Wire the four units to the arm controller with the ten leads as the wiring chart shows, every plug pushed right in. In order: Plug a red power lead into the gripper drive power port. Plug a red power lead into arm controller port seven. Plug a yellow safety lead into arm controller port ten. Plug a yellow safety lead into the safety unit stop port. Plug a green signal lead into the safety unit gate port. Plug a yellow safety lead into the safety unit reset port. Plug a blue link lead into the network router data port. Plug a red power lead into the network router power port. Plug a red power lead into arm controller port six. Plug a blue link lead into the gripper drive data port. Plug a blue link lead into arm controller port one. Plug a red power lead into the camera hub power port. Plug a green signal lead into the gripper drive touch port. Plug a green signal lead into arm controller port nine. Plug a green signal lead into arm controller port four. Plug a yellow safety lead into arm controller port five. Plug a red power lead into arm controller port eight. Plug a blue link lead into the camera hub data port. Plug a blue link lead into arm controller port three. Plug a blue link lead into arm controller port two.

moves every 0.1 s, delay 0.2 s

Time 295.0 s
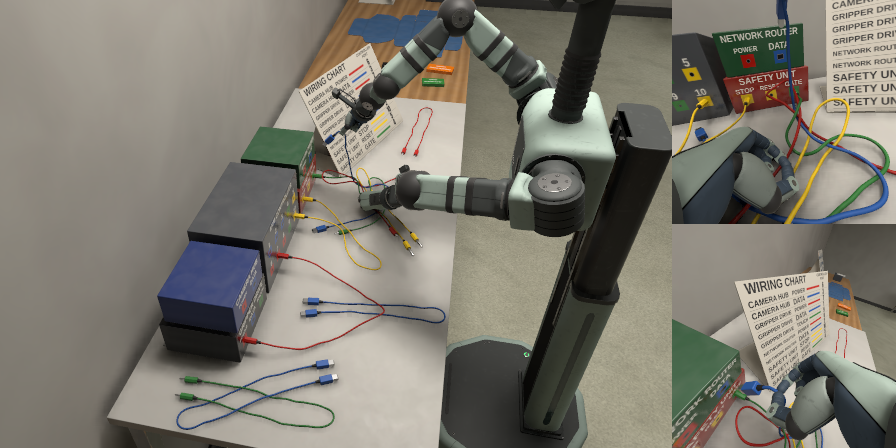C541 R505720599447585496527521594000t515530591i516542592m506538553r492536547e571627574 L525769586500575566600499500000t515466590i516459591m506462553r492464547e545693497

R504514494 L504485481
R503511495 L505486474
R502506496 L506487469
L507487465t503481486i504517486m500500499r500499499
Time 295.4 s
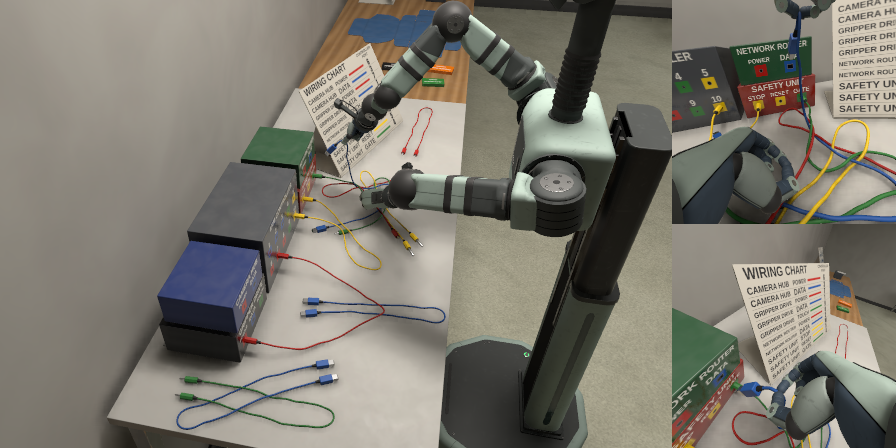C541 R506726597447585496527521594000t515530591i516542592m506538553r492536547e569629573 L526763579500575566600500500000t515466590i516459591m506462553r492464547e541689492

R502500499 L508487463t502486490i503512490m500500498r500499498
L507487462t501491494i502508494
L505487461t500496497i501503497m500499498r500499498
L502486460t500500499i500499500r500499500
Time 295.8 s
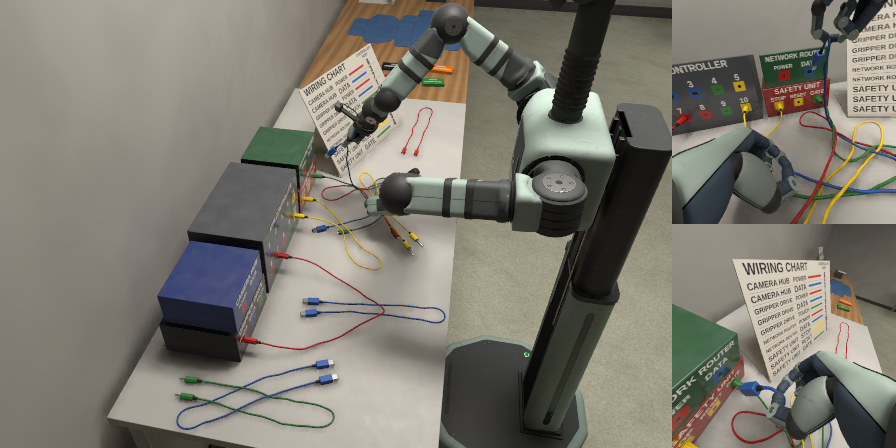C541 R507727597447585496527521594000t515530591i516542592m506538553r492536547e569630573 L529758563500575566600500500000t515466590i516459591m506462551r492463545e536683480

L500485458t500500499m500501502r500501502
L500485456m500502504r500501504e497478461
L499485455m500502505r500502504
L498484456500500499500i501501499m499501504r500501503
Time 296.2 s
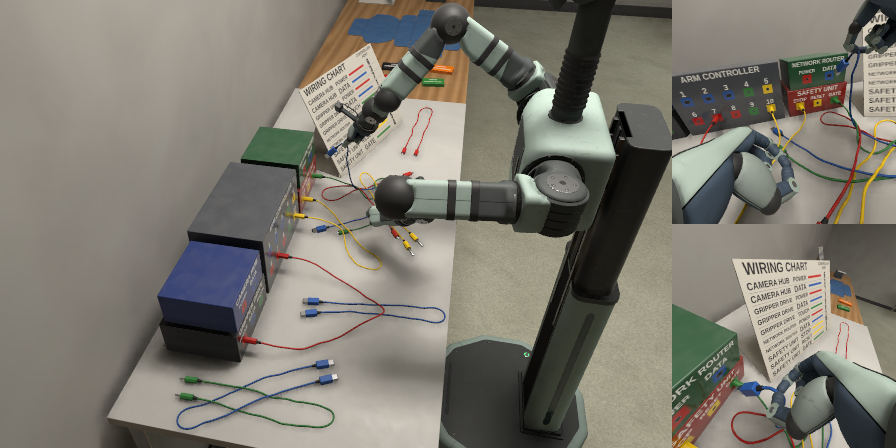C541 R507727597447585496527521594000t515530591i516542592m506538553r492536547e569630573 L529751545500575566600500500000t514467590i516457591m506462551r492464546e532674465

L497481458500500497500
L495477460501498494500m500500502r500500501
L494474461501497492500
L493473462501496490500r500500501
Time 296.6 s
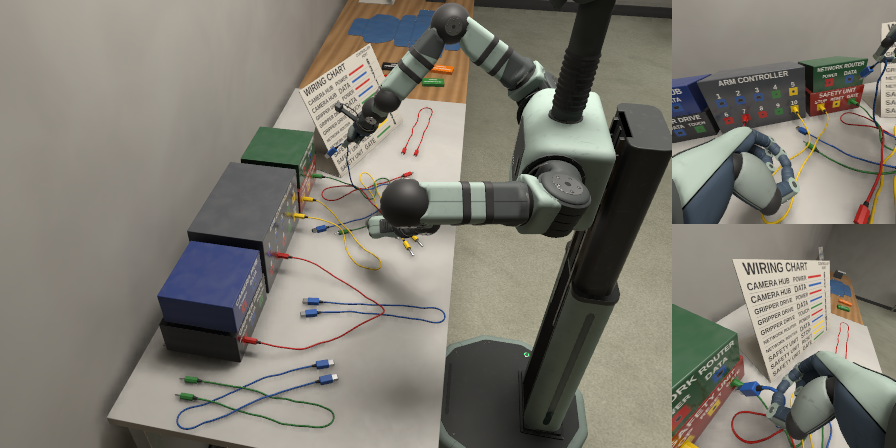C541 R507727597447585496527521594000t515530591i516542592m506538553r492536547e569630573 L528743526502575566600496501000t514467590i517457591m505463556r492465550e534663447

L492471462501496489500i500501500
L493471463501496489500t501498500
L493472464501496490500i500502500
L492471464502496490500e538492458
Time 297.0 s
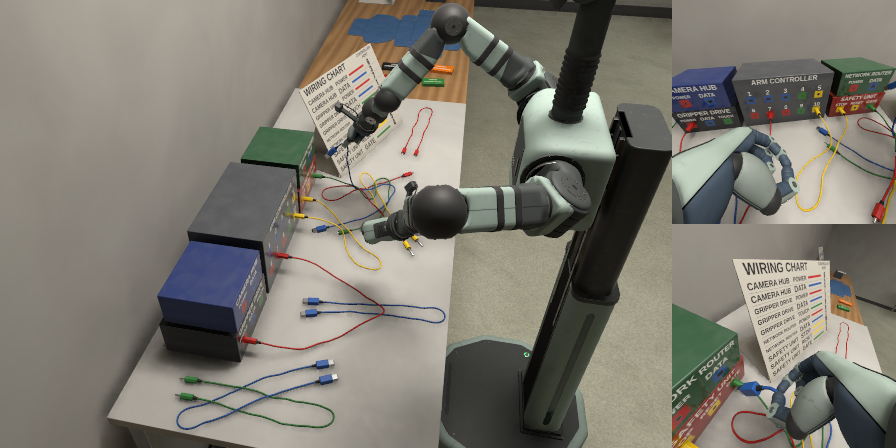C541 R507727597447585496527521594000t515530591i516542592m506538553r492536547e569630573 L524731509509572568598481506000t514467590i517457591m506463557r492465551e544650425

L492471463502496489500e538500462
L490471464501496489500t500502500i499498500m500500501r500501501
L488471466501496490500t499509501i498490501m500500504r500501503
L485470467501496490500t500513501i498485500m500500505r500501504
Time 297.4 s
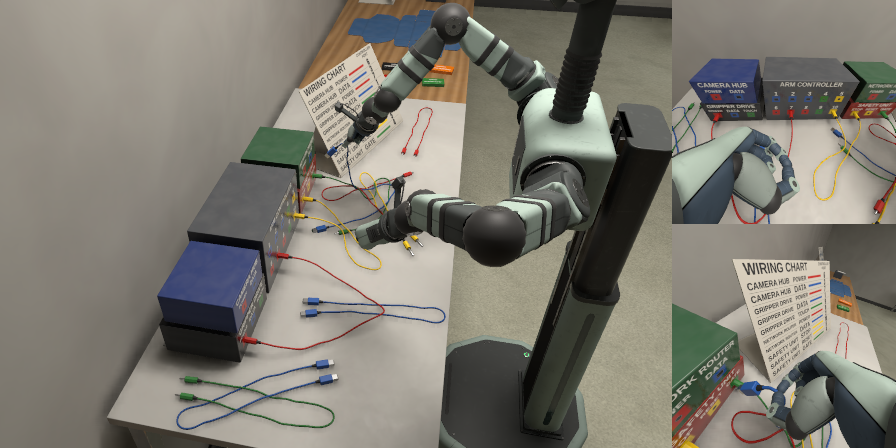C541 R507727596447585496527521594000t515530591i516542592m506538553r492536547e568630573 L521718492516568572593465512000t515467590i517457592m506463557r492465551e562646406

L483469468502496490500t500511500i498487500
L481469469502496490500r500500502
L481469468502496491500e504500498
L482469469502496491500e500498501
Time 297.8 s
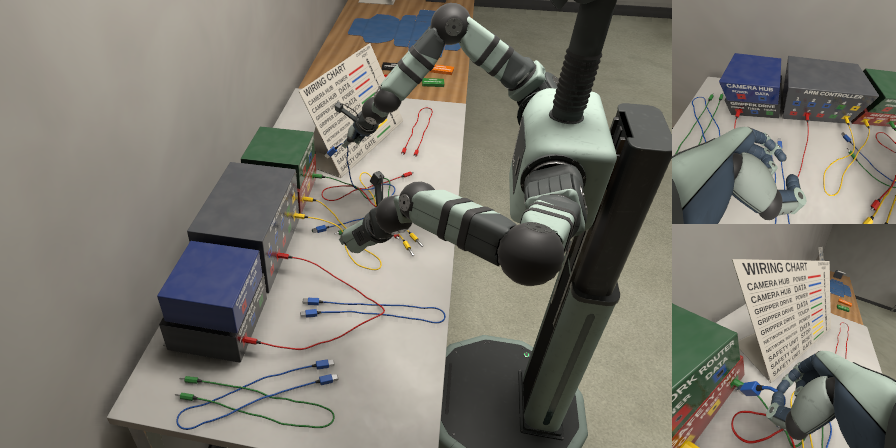C541 R507727597447585496527521594000t515530591i516542592m506538553r492536547e568630573 L514705477522563575586451516013t514479591i515443592m506463562r492466555e573647398

L483470469502496490500e497490506
L483469470502497491500
L484472473502497492500
L488478480501497493500t500499500
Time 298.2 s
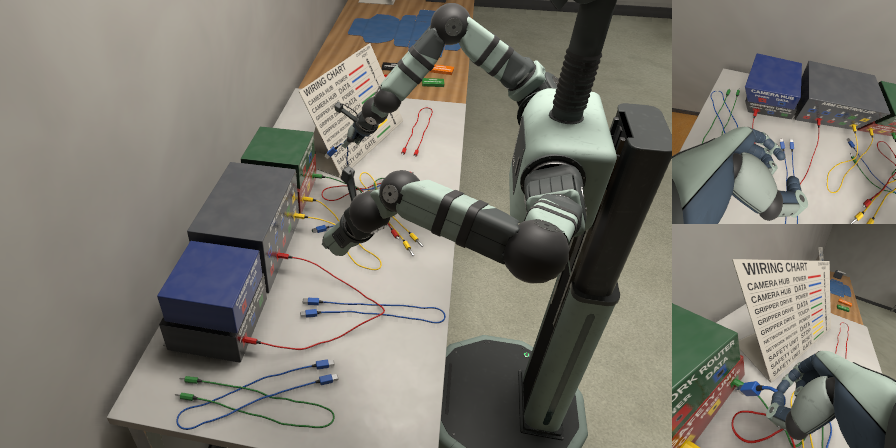C541 R507727596447585496527521594000t515530591i516542592m506538553r492536547e568630573 L505691462526556579576438519015t514480590i514441592m506463562r492466555e575645398

L494486487500498496500
L498493494
L500498499500500500500
hold
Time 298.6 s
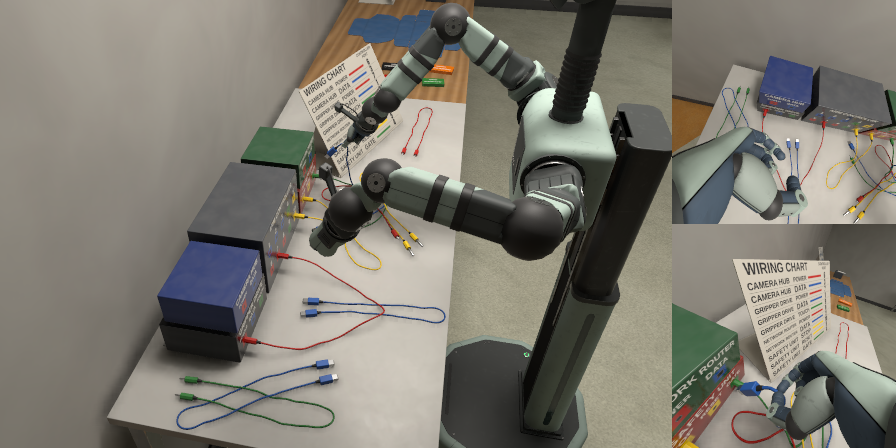C541 R507727597447585496527521594000t515530591i516542592m506538553r492536547e568630573 L500683454528553580570432520015t514480590i514441592m506463562r492466555e573639402

L502499501
L502499501
hold
L502500502
R502500502 L502500503
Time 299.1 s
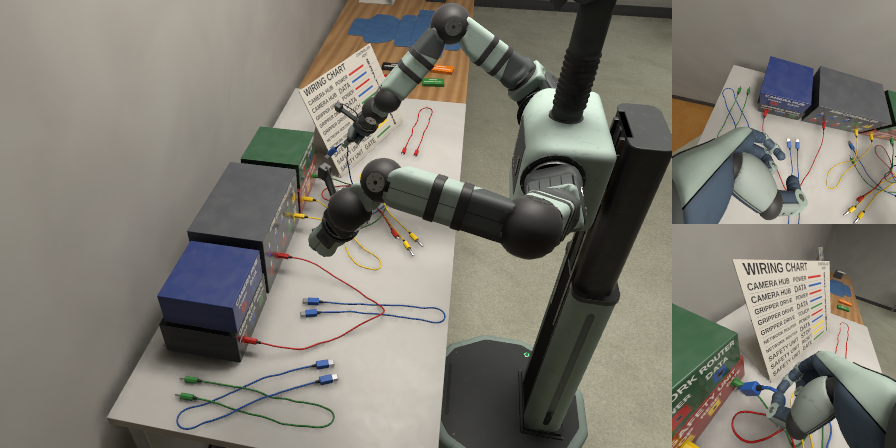C541 R507727596447585496527521594000t515530591i516542592m506538553r492536547e568630573 L500683454528552580570432520015t514479590i514441592m506463562r492466555e572638403

hold
L502499501
hold
R501499501
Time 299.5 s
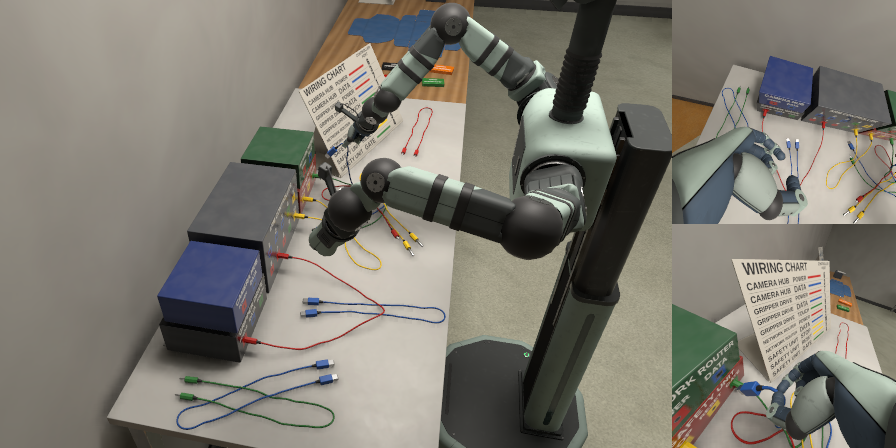C541 R507727597447585496527521594000t515530591i516542592m506538553r492536547e568630573 L500683454528552580570432520015t514479590i514441592m506463562r492466555e572639403

hold
R501500500500499500500
R502501498500497500500
R504502496501493501500
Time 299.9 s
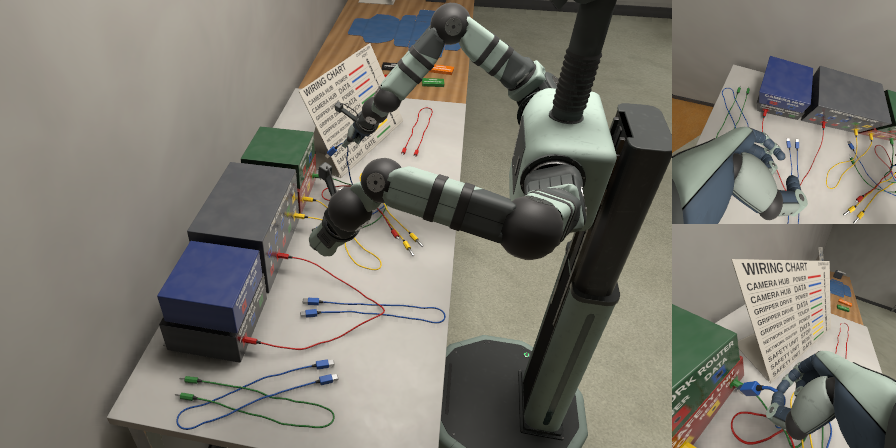C541 R507727597447585496527521594000t515530591i516542592m506538553r492536547e568630573 L501683454528552580570432520015t514479590i514441592m506463562r492466555e572639402

R505502493501487501500
R505503492501484501500
R505505491501482501500
R505505490502482501500
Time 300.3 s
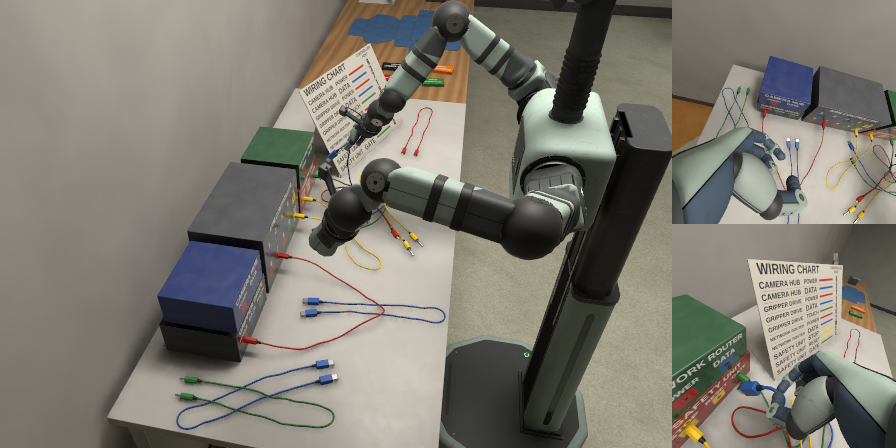C541 R508728594448584490512520597000t515530591i516542592m506538553r492536547e569629574 L501683454528552580570432520015t514479590i514441592m506463562r492466555e572639402

R505504490502482502500
R505504490501481502500
R505505490501481501500
R506505490502482501500
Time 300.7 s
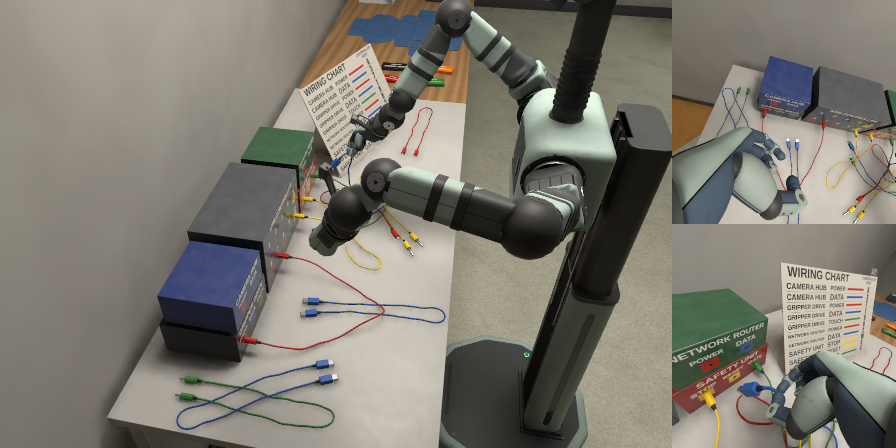C541 R510731588451584476481517597000t515531591i516542592m506538553r492536547e571627577 L501683454528552580570432520015t514479590i514441592m506463562r492466555e572639402

R506505489502482501500
R506506488501482501500
R506508487501482501500
R507510486501482502500
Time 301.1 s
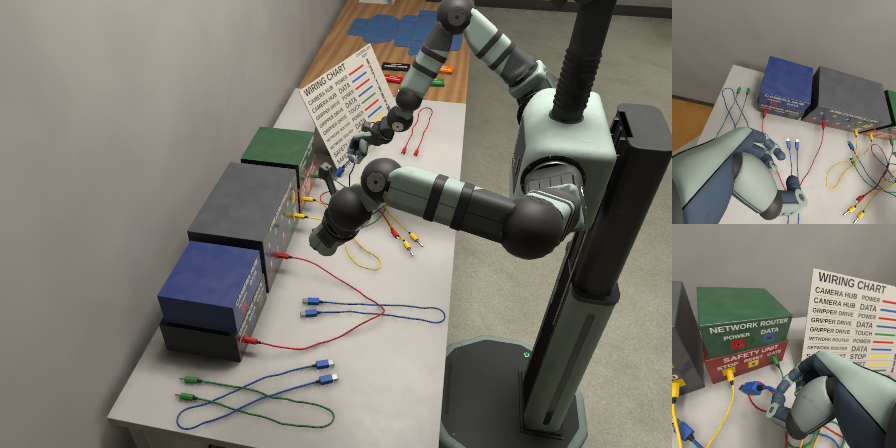C541 R512734582459584465454514588000t515531591i516542592m506538553r492536547e573628582 L501683454528552580570432520015t514479590i514441592m506463562r492466555e572639402

R507511486501482502500
R507512485501482502500
R507512484501482502500
R508511485501481502500
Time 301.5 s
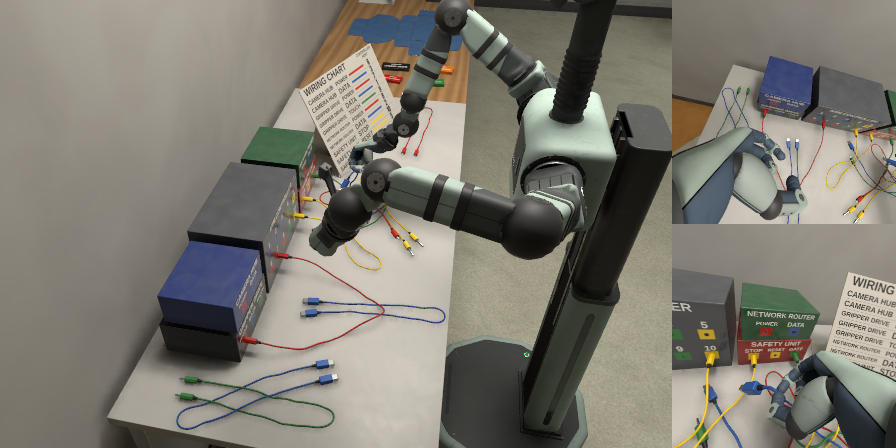C541 R514738576466584457434511574000t515531591i516542592m506538553r492536547e572630586 L501683454528552580570432520015t514479590i514441592m506463562r492466555e572639402

R508511484501481502500
R507512484502482502500
R507512484502482501500
R507512484501482501500
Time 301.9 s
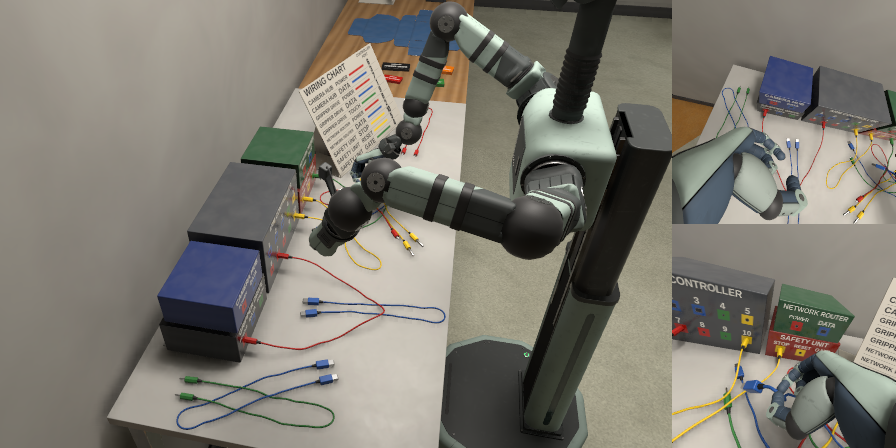C541 R518743569477584451415508553000t515531591i516542592m506538553r492536547e571636591 L501683454528553580570432520015t514479590i514441592m506463562r492466555e572639402

R508512485501484502500
R508513486501485502500
R507514486501487502500
R507515486501489502500
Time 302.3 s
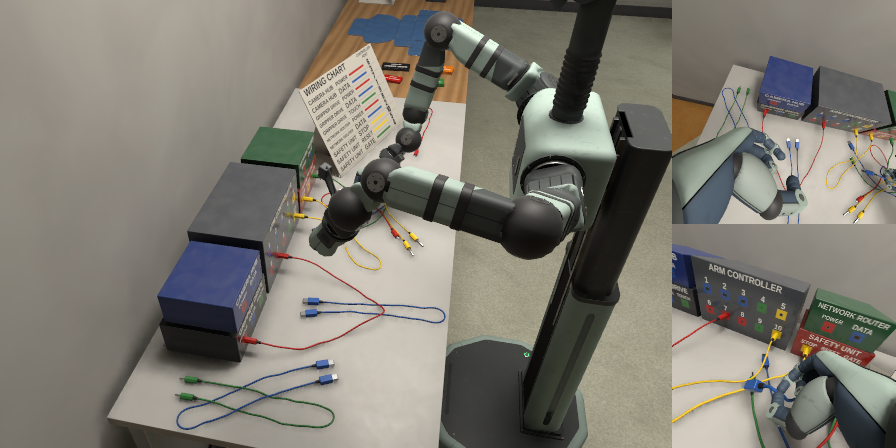C541 R521750560490585448404505526000t515531591i516542592m506538553r492536547e567644593 L501683454528552580570432520015t514479590i514441592m506463562r492466555e572639402

R507515487501489501500
R507515487501489501500
R507515487501489502500
R507514487501490502500
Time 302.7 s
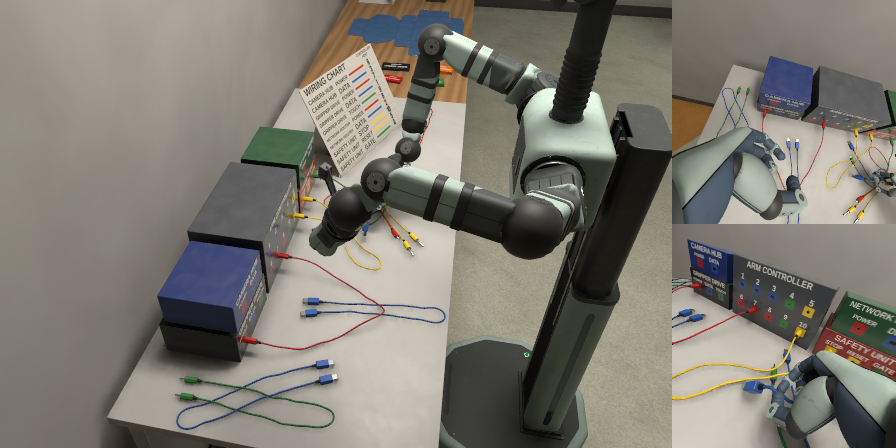C541 R524757554497586449400502509000t515530591i516542592m506538553r492536547e564651593 L501683454528552580570432520015t514479590i514441592m506463562r492466555e572639402

R506513490501493501500
R505512492500495501500
R503511495
R502509497
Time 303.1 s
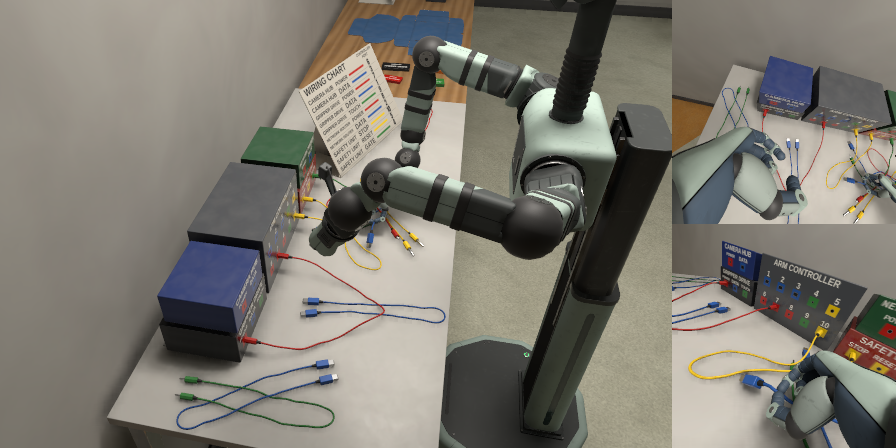C541 R526762550501587450400500498000t515530591i516542592m506538553r492536547e561657591 L501683454528552580570432520015t514479590i514441592m506463562r492466555e572639402

R501506498
R501503499
hold
hold
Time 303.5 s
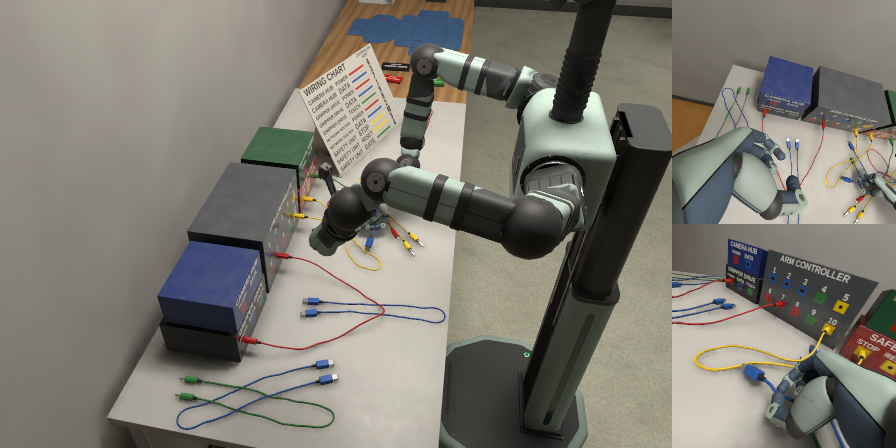C541 R526766548502586450400500497000t515530591i516542592m506538553r492536547e560661590 L501683454528552580570432520015t514479590i514441592m506463562r492466555e572639402

hold
R503502501
R506505502
R506506502
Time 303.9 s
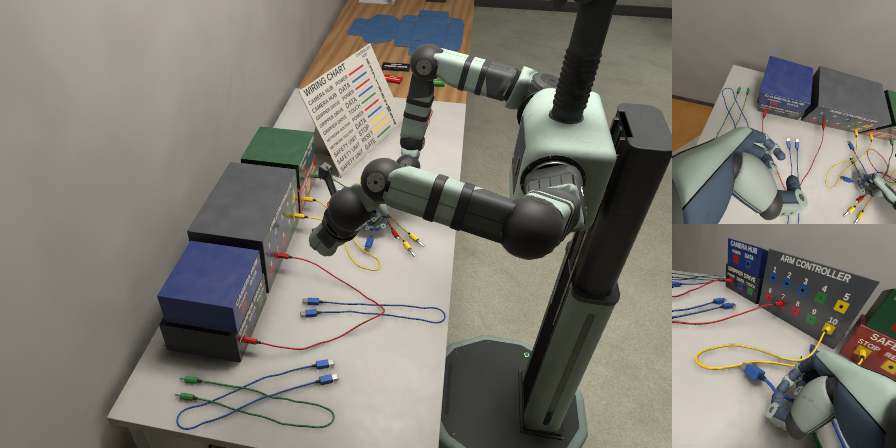C541 R526766548501586450400500497000t515530591i516542592m506538553r492536547e560661590 L501683454528552580570432520015t514479590i514441592m506463562r492466555e572639402

R506506502t500508496
Rt500504497i501498497m500500502r500500502
R502501501t499496500i499508500m500498504r500498505
Rt499490499i498515500m500499508r500498506
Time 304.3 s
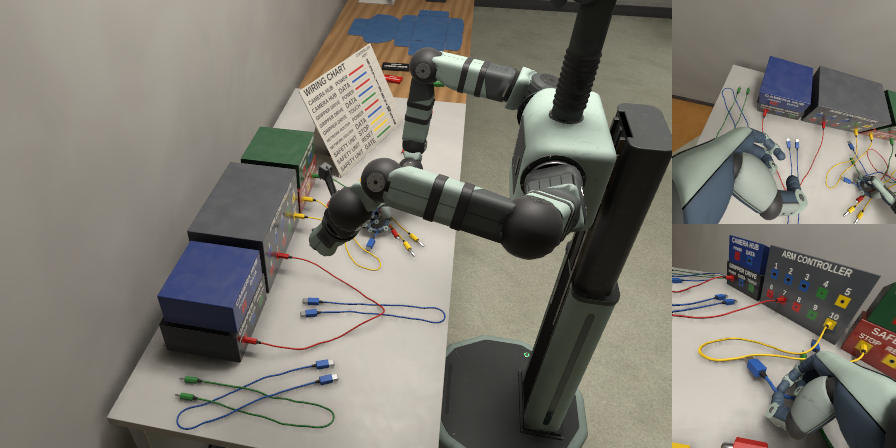C541 R529769549502586450400500497000t515530591i516542592m506538553r492536547e560664591 L501683454528552580570432520015t514479590i514441592m506463562r492466555e572639402

Rt499489500i498515500m500500505r500499505
Rm500500505r500500504
Ri499503500
Rt500499500
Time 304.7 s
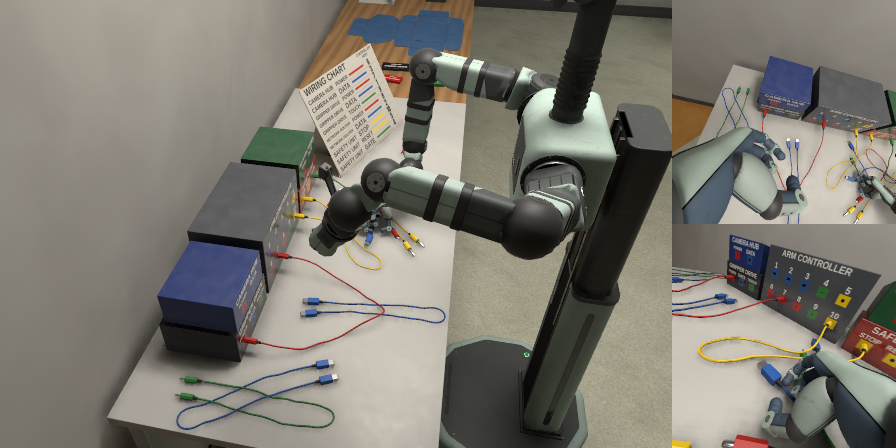C541 R529769549502586450400500497014t514521590i514558591m506537560r492534554e560665591 L501683454528552580570432520015t514479590i514441592m506463562r492466555e572639402

hold
R501495500
R501491500t500501500
R502486501
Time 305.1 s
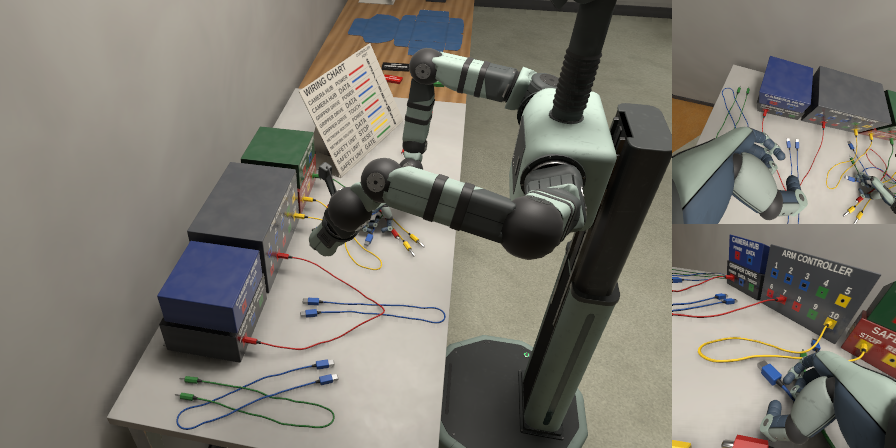C541 R529769549502586450400500497015t514520590i514558591m506536562r492534555e560665591 L501683454528552580570432520015t514479590i514441592m506463562r492466555e572639402

R503481501
R508478499
R513475498
R517473498501500500500
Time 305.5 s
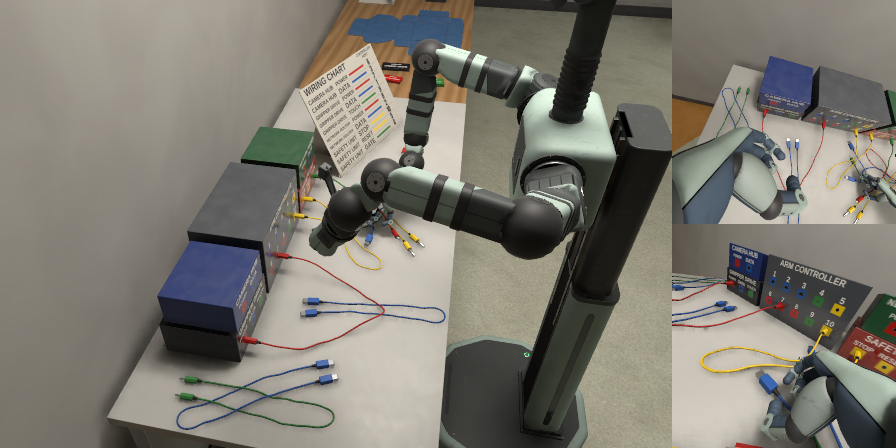C541 R530761548501586450400500497014t514521590i514558591m506536562r492534555e562656592 L501683454528552580570432520015t514479590i514441592m506463562r492466555e572639402

R519473497
R517479497
R512485499
R506492500
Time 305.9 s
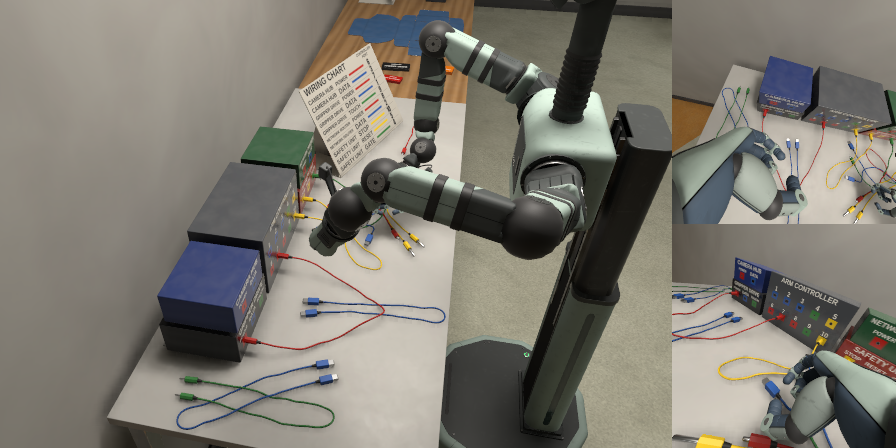C541 R537750547501587451400500497014t514521590i514558591m506536562r492534555e566645592 L501683454528552580570432520015t514479590i514441592m506463562r492466555e572639402

hold
hold
hold
R501494505499501498500 L503501502500503500500
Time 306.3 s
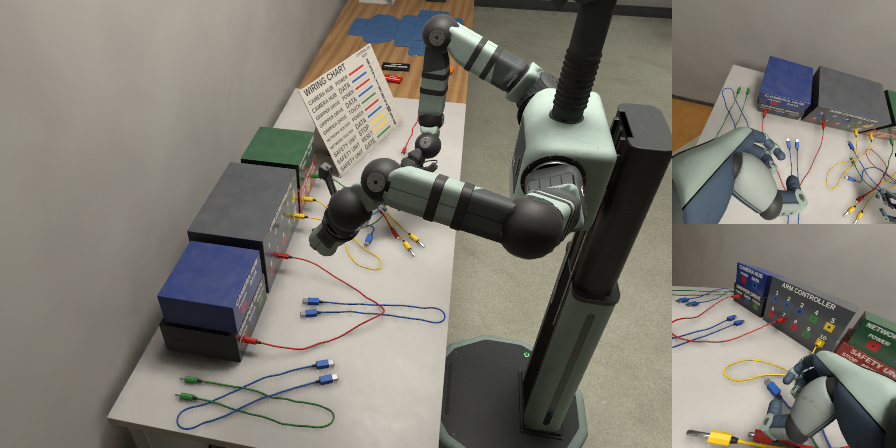C541 R538748547501587450400500497014t514521590i514558591m506536562r492534555e567643592 L501683454528552580570432520015t514479590i514441592m506463562r492466555e572639403

R501486510499503496500 L505504503499506501500
R500476517500507494500 L507508504498510503500
R499469524500510492500 L509511506498514504500
R499465528498511490500 L511512506498517505500
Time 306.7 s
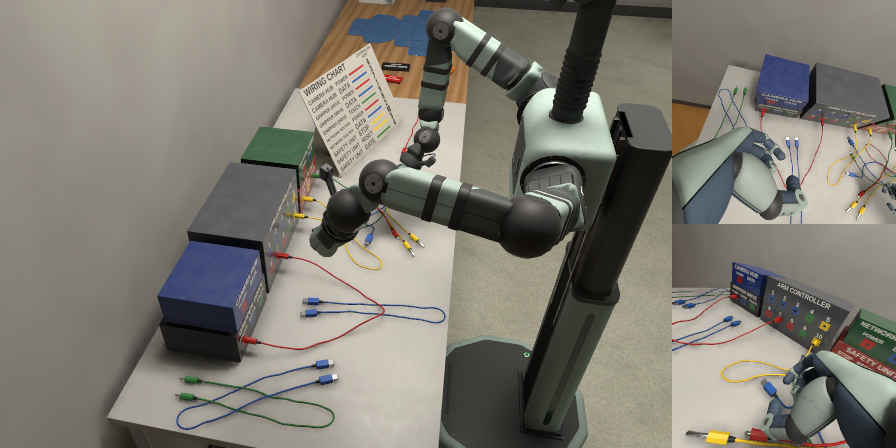C541 R538744550503586450400504501014t514521590i514558591m506536562r492534555e569639592 L502685455532554578572433516015t514479590i514441592m506463562r492466555e572638403

R499464530497511490500e530463491 L511513507497518505500
R499465531497511490500e530469492 L511514507498517505500
R498467531497511490500e529475497 L510514507499517505500
R498468531496511490500 L510514507499517505500
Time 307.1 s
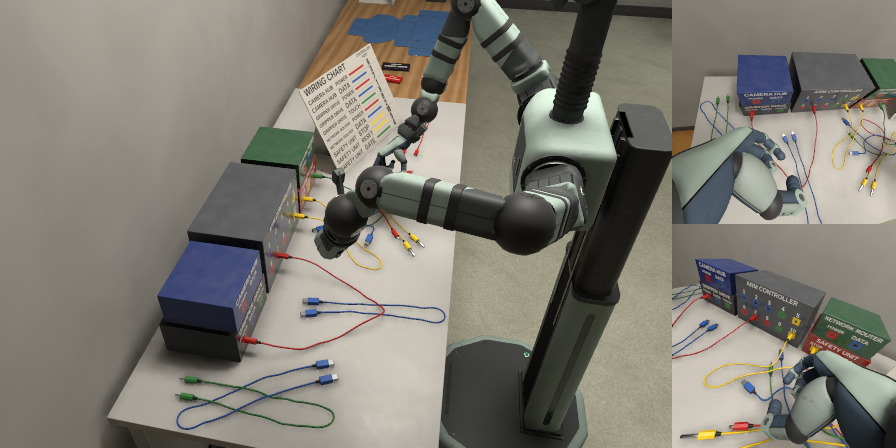C541 R537728562507584446403519517014t514521590i514558591m506536562r492534555e581622589 L506691457547559565579439499015t514479590i514441592m506463562r492466555e570638404

R499469531495511490500 L511514508499517505500
R498470532494511491500 L511514508499518505500
R498471532494511492500 L511514507500517505500
R499472531494511492500 L511515507501517505500
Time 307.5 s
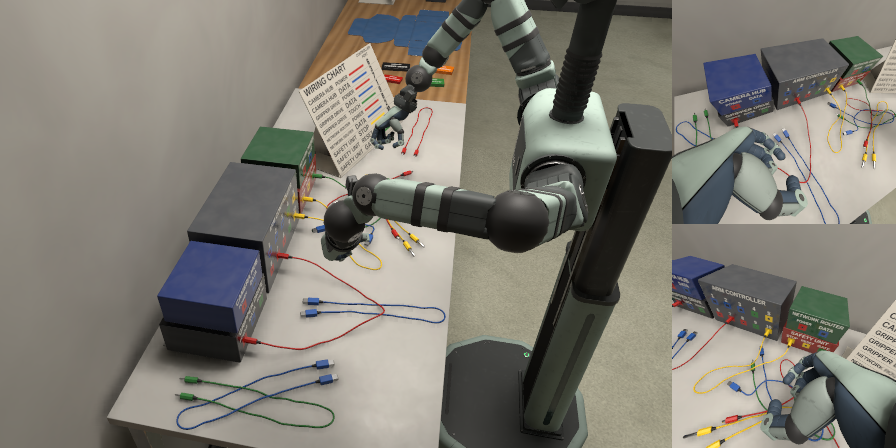C541 R536712577509578438413537533014t514521590i514558591m506536562r492534555e596612590 L511699460559565548580446475015t514479590i514441592m506463562r492466555e567638406

R499472531493512492500 L511515507501517506500
R499473531492512493500 L511515507501517506500
R499474530491511494500 L512514507502517505500
R499474530491511494500 L512515507503517505500
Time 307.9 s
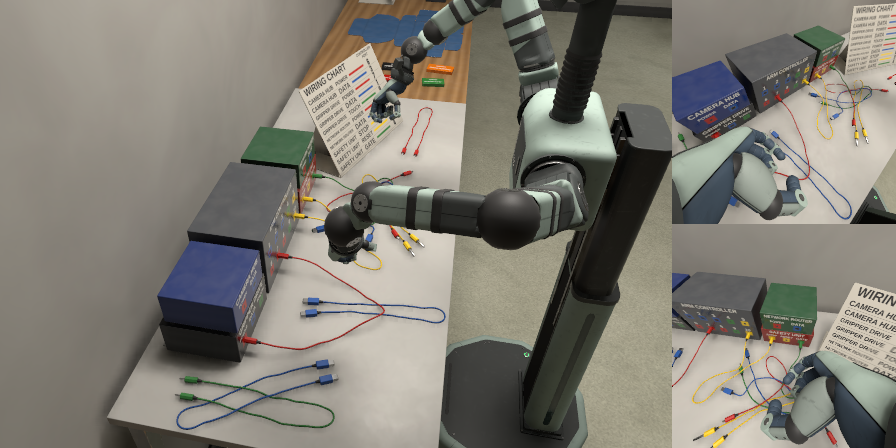C541 R535701589507571429424549542014t514521590i514558591m506536562r492534555e603610593 L515705462563569534576452457015t514479590i514441592m506463562r492466555e566638407

R499474530491511494500 L511515508503518505500
R499475528491511496500 L511515507503517504500
R499476525492510497500 L511515507503517504500
R500482518494507497500 L512515507504517504500
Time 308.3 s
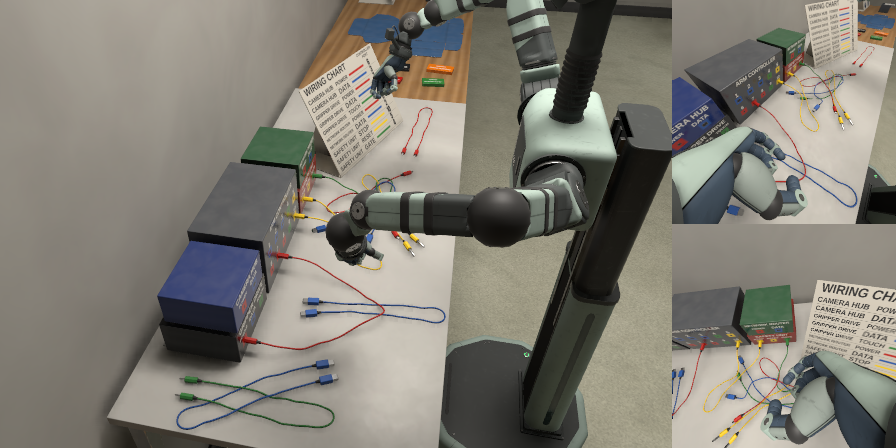C541 R534690601500560420437562547014t514521590i514558591m506536562r492534555e609612600 L520712465565573519565459435015t514479590i514441592m506463562r492466555e563639409

R501488511496505498500 L512516507504517504500
R501494504 L511516506504517503500
R501498500499500500500 L511515506504517503500
L511515507505517503500
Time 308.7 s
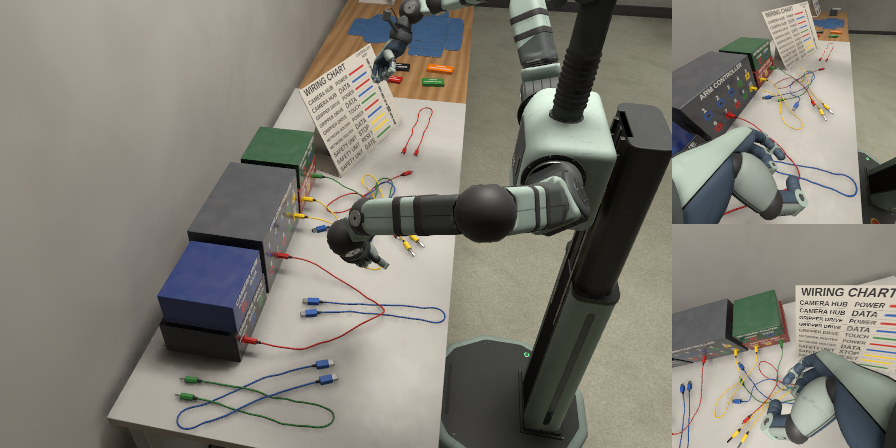C541 R533683609493553416444568547014t514521590i514558591m506536562r492534555e613614606 L524720468564576506547466419015t514479590i514441592m506463562r492466555e559640412

L512515507505517502500
L512515506505517502500
L511515506506517502500
L511515507506517501500
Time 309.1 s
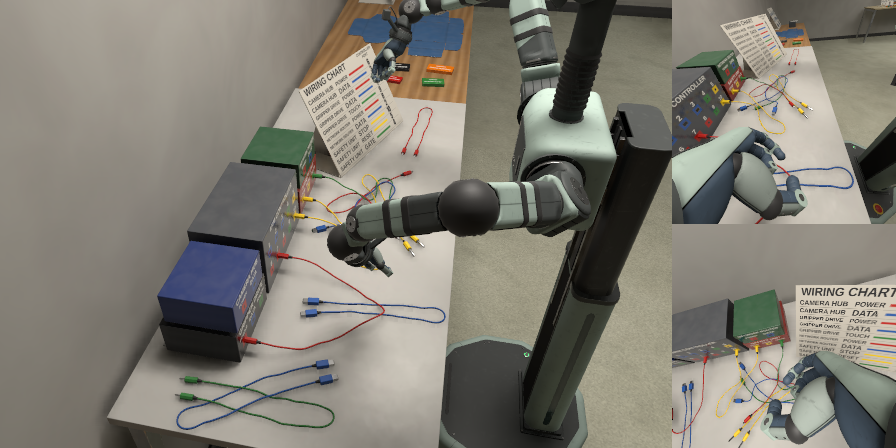C541 R533683609493552415444569547014t514521590i514558591m506536562r492534555e613615606 L529727471561579494525474407015t514479590i514441592m506463562r492466555e553642417

L511515507505517500500e485509516
L511515507505517500500
L511515506506517500500
L511514506506518500500
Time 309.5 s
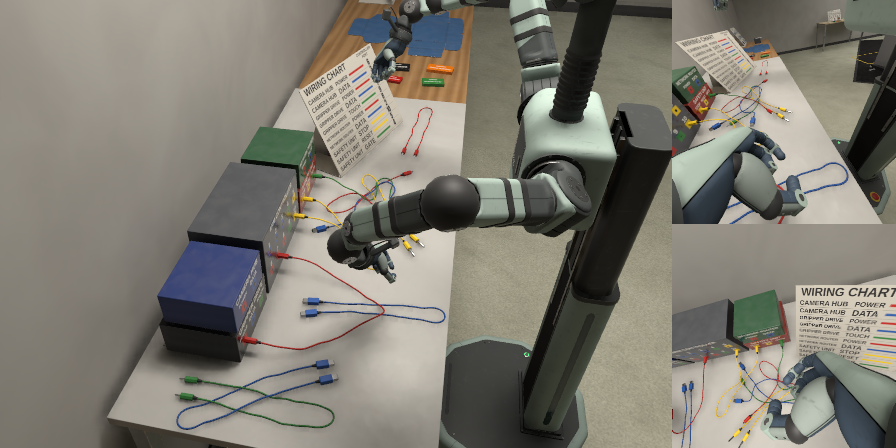C541 R533683609493553415444568547014t514521590i514558591m506536562r492534555e613615606 L534735474557581484496483402015t514479590i514441592m506463562r492466555e546645425

L511514506505517499500
L511514506505517498500
L511514506505517498500
L510513505505517498500
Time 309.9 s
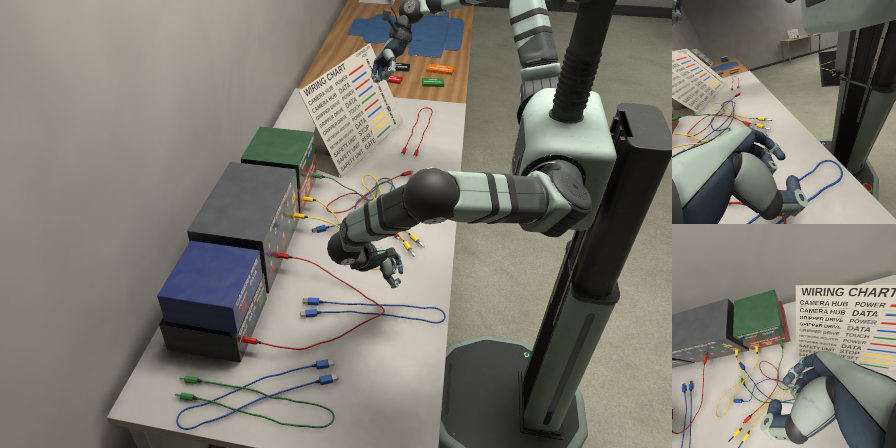C541 R533683609493552415444568547014t514521590i514558591m506536562r492534555e613615606 L537741476553581476472491404015t514479590i514441592m506463562r492466555e542648432

L510512505505515498500
L508509504503511499500
L505506502502508499500
L503503500
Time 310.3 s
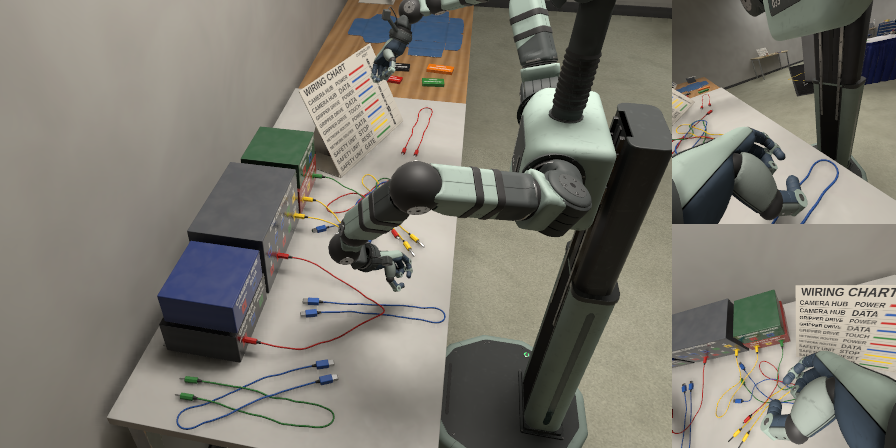C541 R533683609493552415444569547014t514521590i514558591m506536562r492534555e613615606 L542747479549582469448499414015t514479590i514441592m506463562r492466555e536652445

hold
hold
hold
hold
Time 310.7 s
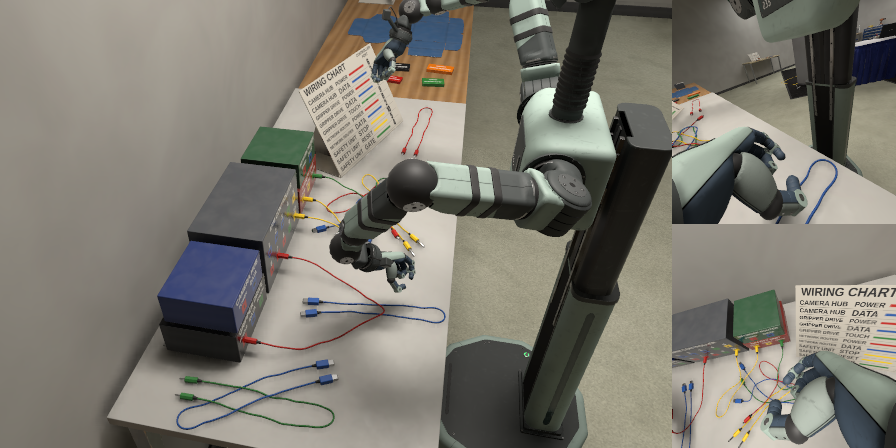C541 R533683609493552415444568547014t514521590i514558591m506536562r492534555e613615606 L542748479548582468445500416015t514479590i514441592m506463562r492466555e536652446

hold
R500499498 L499499498
hold
R501499498
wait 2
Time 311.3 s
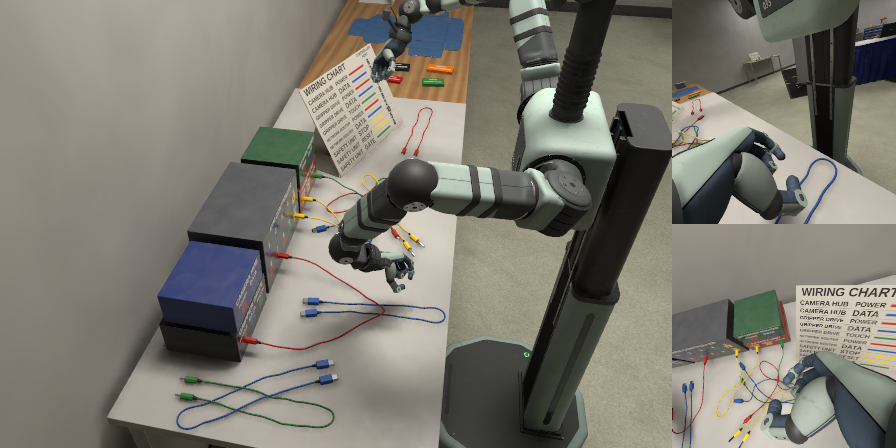C541 R533683608493552415444569547014t514521590i514558591m506536562r492534555e613615606 L542748479548582468446500416015t514479590i514441592m506463562r492466555e536652446

hold
B501494500
B503483500
B505471500
B506461499
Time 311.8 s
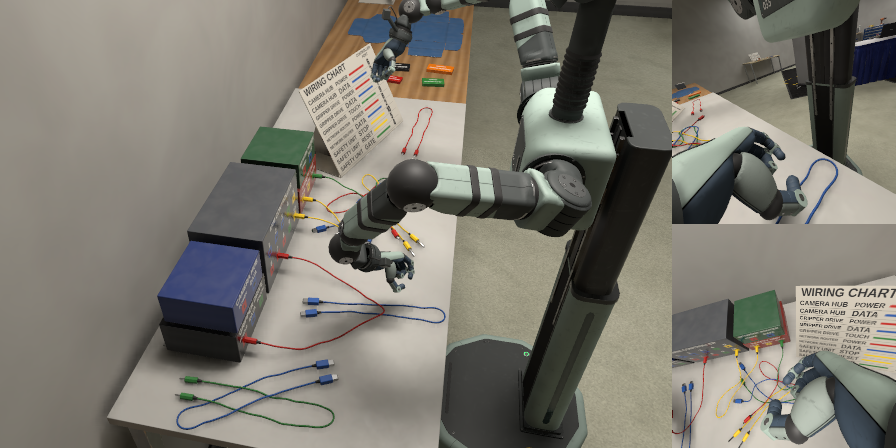C541 R533682609493553415444568547014t514521590i514558591m506536562r492534555e613614607 L542748480548582469446500416015t514479590i514441592m506463562r492466555e536652447

B507453499
B509447499
B509444499
B509444500
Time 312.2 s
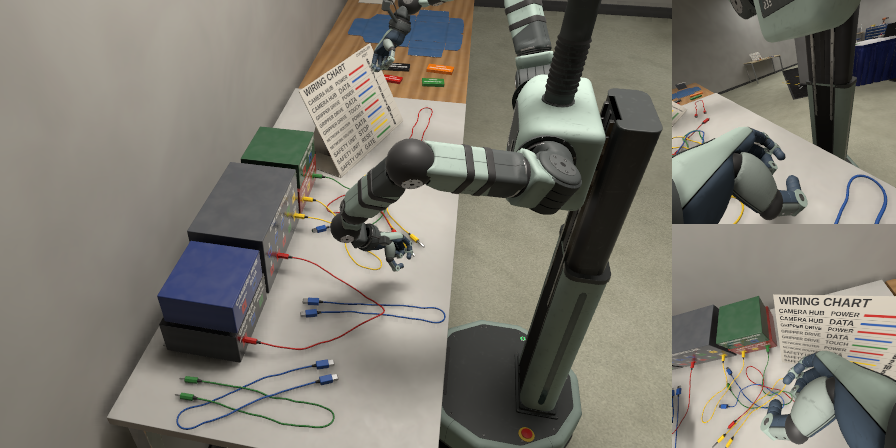C541 R535683632493552415444569547014t514521590i514558591m506536562r492534555e614615630 L543748503548582468445500416015t514479590i514441592m506463562r492466555e537652470

B509446500
B508451499
B506459499
B505467500
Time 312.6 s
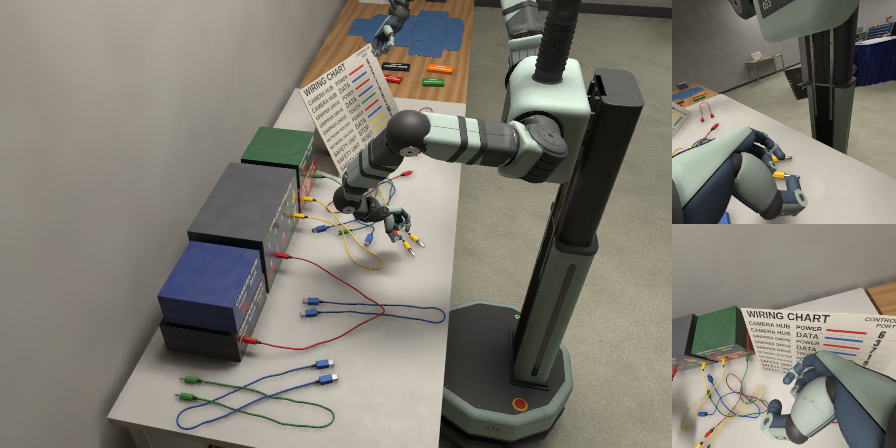C541 R536683657493552415444569547014t514521590i514558591m506536562r492534555e616614654 L544748528548582468445499416015t514479590i514441592m506463562r492466555e538652494

B504477500
B502489500
hold
hold
